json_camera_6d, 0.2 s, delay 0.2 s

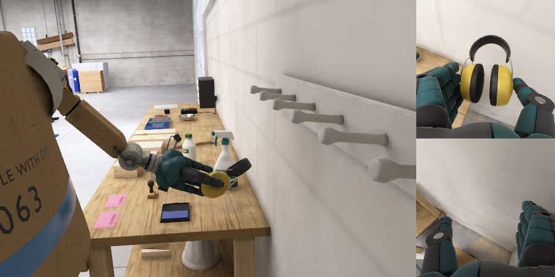R 111 493 272, 72 33 61, 53 31 -79, 156, tips 0 -96 181, 43 93 184, 14 93 184, -14 93 184, -43 93 184. L 1 142 1150, 91 33 26, 29 -6 -95, 120, tips 0 75 181, 43 -70 184, 14 -70 184, -14 -70 184, -43 -70 184. Camera 1519, -4 -97 -25
{"right": {"position": [0.111, 0.493, 0.272], "rotation": [0.451, -0.891, -0.052, 0.528, 0.313, -0.789], "gripper": 0.156, "thumb": [0.000, -0.096, 0.181], "index": [0.043, 0.093, 0.184], "middle": [0.014, 0.093, 0.184], "ring": [-0.014, 0.093, 0.184], "little": [-0.043, 0.093, 0.184]}, "left": {"position": [0.001, 0.142, 1.150], "rotation": [0.296, -0.943, 0.153, 0.291, -0.064, -0.955], "gripper": 0.120, "thumb": [0.000, 0.075, 0.181], "index": [0.043, -0.070, 0.184], "middle": [0.014, -0.070, 0.184], "ring": [-0.014, -0.070, 0.184], "little": [-0.043, -0.070, 0.184]}}

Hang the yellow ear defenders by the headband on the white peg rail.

{"right": {"position": [0.111, 0.493, 0.272], "rotation": [0.450, -0.892, -0.053, 0.528, 0.313, -0.789], "gripper": 0.156, "thumb": [0.000, -0.096, 0.181], "index": [0.043, 0.093, 0.184], "middle": [0.014, 0.093, 0.184], "ring": [-0.014, 0.093, 0.184], "little": [-0.043, 0.093, 0.184]}, "left": {"position": [-0.004, 0.127, 1.074], "rotation": [0.050, -0.998, 0.039, 0.146, -0.032, -0.989], "gripper": 0.105, "thumb": [0.000, 0.048, 0.182], "index": [0.043, -0.059, 0.185], "middle": [0.014, -0.059, 0.185], "ring": [-0.014, -0.057, 0.185], "little": [-0.043, -0.059, 0.185]}}
